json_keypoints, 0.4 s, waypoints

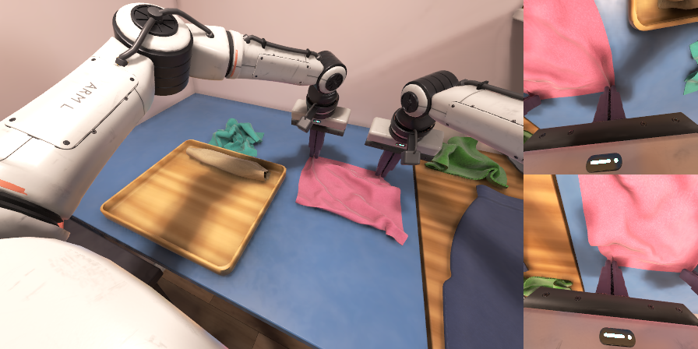R 680 3 18, 38 2 -93, -5 100 0, 2. L 665 186 17, 31 4 -95, -11 99 1, 2. Base. Head 32 42. Camera 140 44 398, 63 39 -67, 53 -85 0
{"right": {"points": [634.8, 0.6, 128.9, 680.7, -8.6, 17.8, 679.5, 13.8, 17.8]}, "left": {"points": [628.4, 180.8, 130.7, 663.8, 197.0, 16.7, 666.4, 174.7, 16.5]}, "base": [0.0, 0.0, 0.000], "head": [0.558, 0.733]}

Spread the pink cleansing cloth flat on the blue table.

{"right": {"points": [633.0, -1.3, 138.3, 679.1, -10.0, 27.2, 677.2, 13.6, 27.1]}, "left": {"points": [622.5, 180.3, 140.0, 658.4, 197.2, 26.1, 661.1, 173.7, 25.9]}, "head": [0.561, 0.733]}
